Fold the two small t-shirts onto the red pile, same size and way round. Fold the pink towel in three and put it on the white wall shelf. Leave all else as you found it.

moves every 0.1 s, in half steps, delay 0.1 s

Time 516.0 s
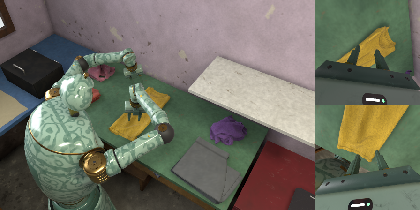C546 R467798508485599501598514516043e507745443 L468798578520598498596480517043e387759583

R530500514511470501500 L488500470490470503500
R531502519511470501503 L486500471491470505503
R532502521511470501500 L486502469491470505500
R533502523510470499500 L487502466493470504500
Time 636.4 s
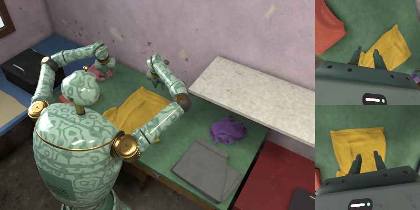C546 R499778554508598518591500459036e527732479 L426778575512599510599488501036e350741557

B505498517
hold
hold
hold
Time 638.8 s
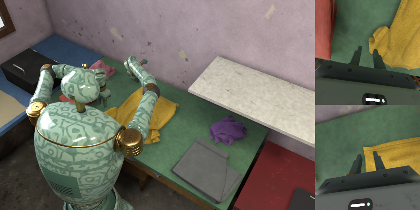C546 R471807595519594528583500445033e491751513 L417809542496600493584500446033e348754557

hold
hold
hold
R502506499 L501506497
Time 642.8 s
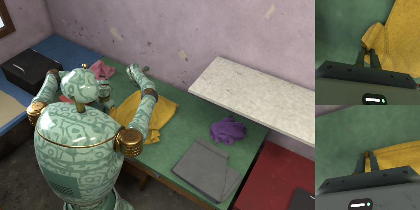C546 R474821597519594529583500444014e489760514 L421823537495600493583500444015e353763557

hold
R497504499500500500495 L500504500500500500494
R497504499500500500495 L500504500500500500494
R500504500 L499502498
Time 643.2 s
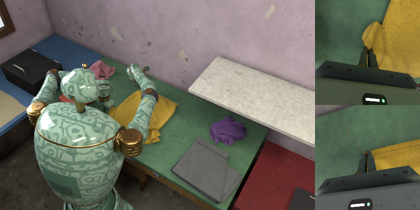C546 R474821597519594529583500444004e489760514 L420823537496600493583500444005e353763557

R500506500
hold
R500504500 L500502500500500500490
L500504500
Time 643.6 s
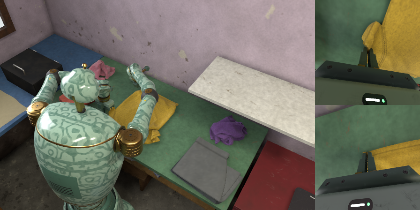C546 R474821597519594529583500444004e489760514 L420823537496600493583500444004e353763557

hold
hold
L500502500
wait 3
R500506500 L500504500
hold
hold
R500504500 L500502500
hold
hold
L500504500
R500506500
hold
L500502500
hold
R500504500 L500504500
hold
hold
L500502500
hold
R500506500
hold
R499504498 L500504500
hold
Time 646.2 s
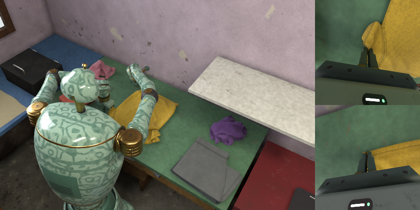C546 R474821597519594529583500444004e489760514 L421823537496600493583500444004e353763557

R500506500
hold
hold
L500502500
hold
hold
R500504500 L500504500
hold
hold
hold
L500502500
R500506500
hold
L500504500
R500504500
hold
hold
R500506500 L500502500
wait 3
R499500498 L501494497
R501496497501498502500 L505484496501500502500
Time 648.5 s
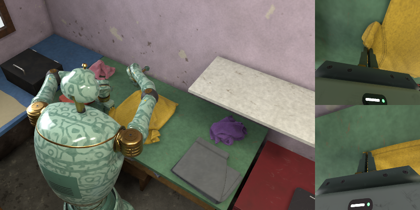C546 R474821597519594529583500444004e489760514 L421823537496600493583500444004e353763557

R505490496503498503500 L510472492501500504500
R507482496504498505500 L515464489501500504500
R506480494504498505500 L517462486501500504500
R506484494505498503500 L517466486501500504500
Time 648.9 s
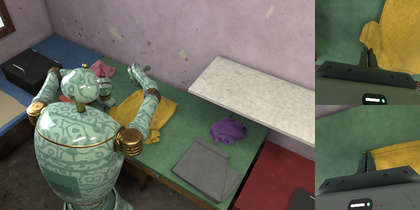C546 R475819596516594531584503445004e493758513 L423817536494600494583502444004e356760558

R508486493505498503500 L519470488501500504500
R508488493504496505500 L522472484501500504500
R510488492504496507500 L524476482503500503500
R510490492504498507500 L524480484504500505500
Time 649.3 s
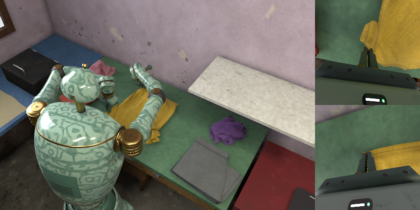C546 R477816595513593534585507447004e500757511 L427810533491599495583505444004e363755558

R511492490504498507500 L527482481504500505500
R513492489505496509500 L529482480504502505500
R515492489505496509500 L531484479504502505500
R513492487504496507500 L532486477504500505500
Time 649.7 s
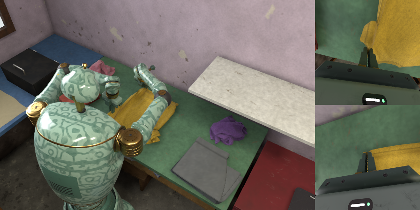C546 R479814593507592538585514450004e507757507 L433806529487599498582510444004e373751556

R513494489504496507500 L531490477504500505500
R513496489505496509500 L531492479504500505500
R513498489507496508500 L529498480504500505500
R511498490506496506500 L527502481503502503500
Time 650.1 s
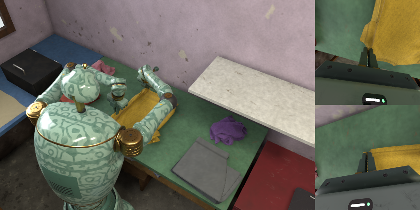C546 R483813591500591541586521453004e514758503 L440804525483598501582515444004e384748553

R511500490504498507500 L528504483503502503500
R510504492504498507500 L528508483503500503500
R512506492504496507500 L527514481503500503500
R510506491504496505500 L525518481503500503500
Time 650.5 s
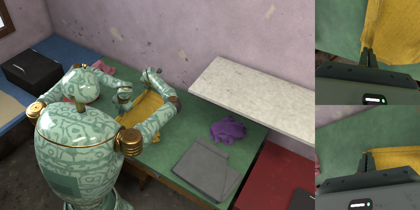C546 R485813589495589545585528456004e520760499 L447805521480598503581519444004e392747549

R510508491504498505500 L526520483503500503500
R510508492504498507500 L524522484
R512510492504498507500 L524528482501500504500
R508512491504496507500 L524530482503502503500
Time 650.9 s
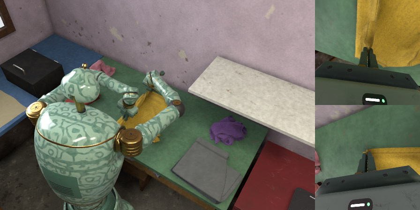C546 R488815588489587547585533458004e523763495 L453810517477597505580522444004e400749545

R508512493504496505500 L522530484503502503500
R506512494504498505500 L519528488
R505508496 L513522489503500501500
R503506497501498502500 L508516493
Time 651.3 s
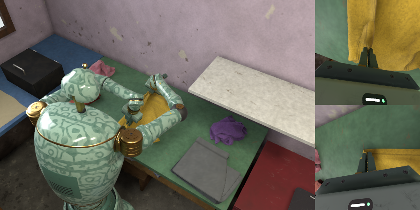C546 R490818586484585550584538461004e526766492 L458817514474596506579525444004e407753540

R501504497501498502500
R499502498
L499500498
hold
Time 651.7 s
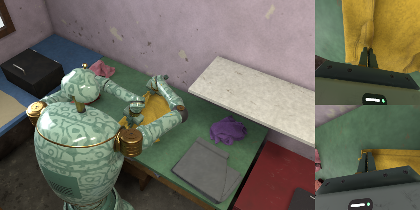C546 R490819586483585550584539462004e527767491 L459819513474596507579525444004e408754539

hold
L500498500
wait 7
R500498500500500500522 L499500498501500502522
hold
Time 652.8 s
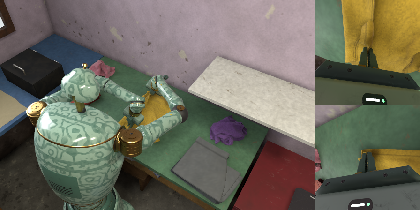C546 R490819586483585550584539462010e527767491 L459819513474596507579526444004e408754539

L499498498500500500500
L498498501
hold
R499500498
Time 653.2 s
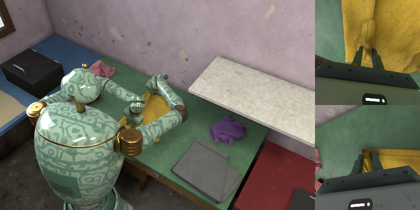C546 R490819586483585550584539462026e527767491 L459819513474596507579526444026e409754539

hold
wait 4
R511496490500500500503 L513496489500500500503
R524490482499502498506 L525490481499500498505
R532476475496504495500 L529478478498500494500
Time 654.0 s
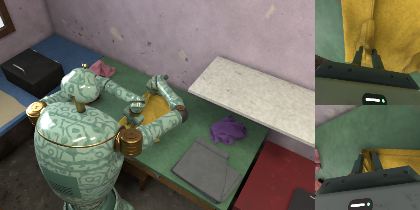C546 R491818585483585550584539462029e528767490 L460819512474596507579526444029e410754538

R534462474492504490500 L524464482495500491500
R527448474489506487500 L517450486494498487500e492488507
R521442474487508485500 L510442491493498483500e482488516
R517448475488506489500 L497448499496500487500e475486521
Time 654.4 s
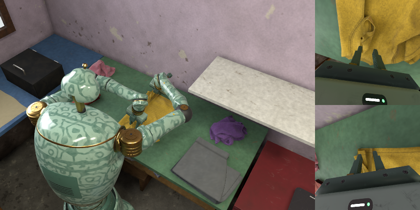C546 R498811580490588546585532457032e531761487 L465811509480598504581519444031e411752537

R513454475492504494500 L485456507497500490500e471484522
R512462473492502496500 L471462514498500492500
R512462471492502496500 L454464521496500493500
R508466472493502498500 L443468527496498493500
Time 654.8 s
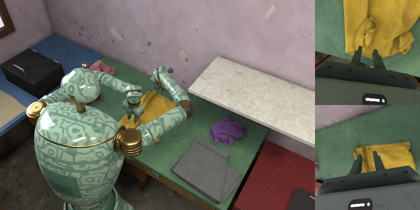C546 R502801574497592540585523453032e533752485 L463801510489599501582510444031e404748542

R506468473493502498500 L438468530498498492500
R503472472493502498500 L437470533498500494500
R501472470493502498500 L437472533496500495500
R495474470493502498500 L442474534498500494500
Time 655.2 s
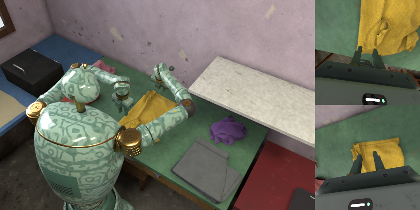C546 R504794568500593536584519450032e535747483 L450794517495600499583503444031e389746551

R499498498500500500500 L501500497500500500500
hold
hold
hold
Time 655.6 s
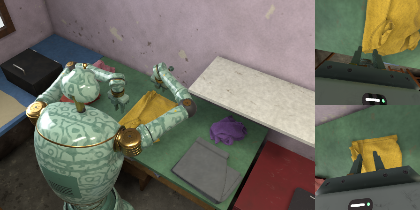C546 R503794566500594534585518450032e535747482 L446793519496600498583502444031e384746552

hold
hold
B496504496
B486512488
B476522479
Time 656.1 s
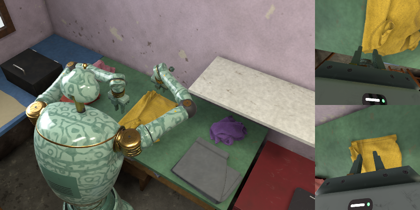C546 R504794565500594533584518449032e534747481 L446793518496600497583502444031e384746552

B471529473
B471530471
B477522479
B487511490
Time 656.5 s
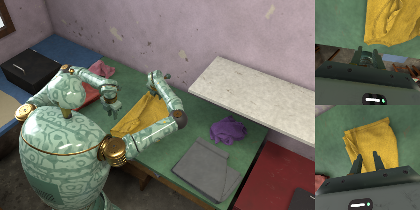C546 R497793549503594534580518443032e523747464 L436793506496600498578502437031e379746546

L504500501
hold
hold
hold
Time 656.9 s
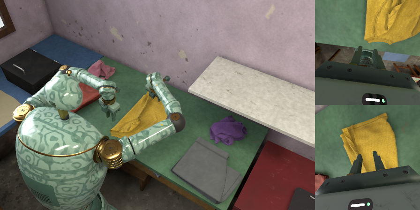C546 R497794547503594533579518442032e520747460 L436793505496600498577502437031e377746545

hold
hold
L499498503
R493498492498498501500 L494496513500498500500
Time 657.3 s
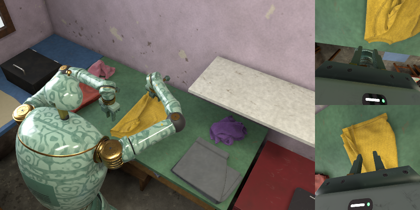C546 R497794547503594533579518442032e520747460 L436793505496600498577502437031e377746545

R484496484496494499500 L486494528501496497500
R478496478493492498500 L478492543503494495500
R472496471491490499500 L472488557503492495500
R471496468491490499500 L470486562503490495500
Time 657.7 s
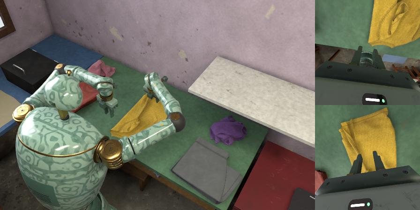C546 R493793543502595530582515445032e520746460 L432791513498600499580501440031e372745547

R471496468491490499500 L470486564503490495500
R471494469489488499500 L472486564503490495500
R471496469489488499500 L470488564503490495500
R469496468492488501500 L470488562503490495500
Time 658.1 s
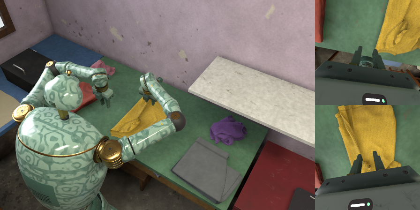C546 R487793536501597523587511451032e520744459 L426789527502600500584498446031e359744551

R471496468492490501500 L470486562503492495500
R471494468489490499500 L470486564503492495500
R469496470489488499500 L472488562503490495500
R471496469489488499500 L470488562503490495500
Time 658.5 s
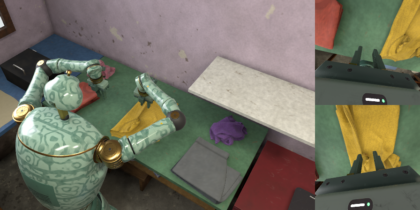C546 R481792529500599516591507458032e520742459 L419786541506600502587495452031e346743552

R472496467491490499500 L470486562503490497500
R471494468491490499500 L472486562503490497500
R471494469489488499500 L472488564503490495500
R471496469489488499500 L470488564503490495500
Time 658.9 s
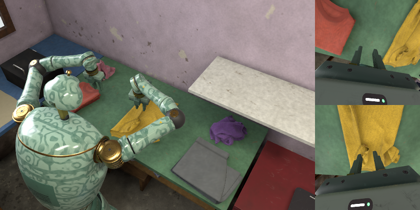C546 R474791522500600509594503466032e519740460 L413784556509599504591493459031e337742552

R471496469492490501500 L470486562503492495500
R474496471492490501500 L474488555503492495500
R477496476494492500500 L477490547503492497500
R484496482494494500500 L483492537503494497500
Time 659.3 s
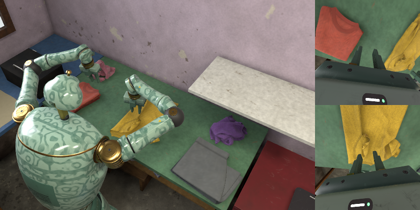C546 R469791516500600503596501473032e518738461 L406781569513599506593490465031e331742551

R489496487496496499500 L489494525
R493498492 L495496510
L499498503
hold
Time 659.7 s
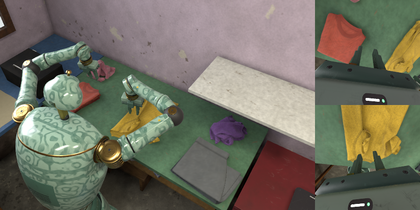C546 R466790514500600500597500476032e517737462 L404780574514599507594490466031e329741550

hold
L499498498 B500500499
B502500492
B505500478
B509500462
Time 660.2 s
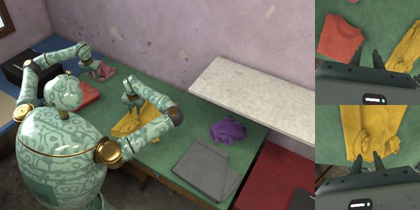C546 R468790513500600500597500474032e518737461 L407780574514599507593490465031e330741551

B512499448
B514499439
L501498497500498500500 B515499434
L499498498 B516499432
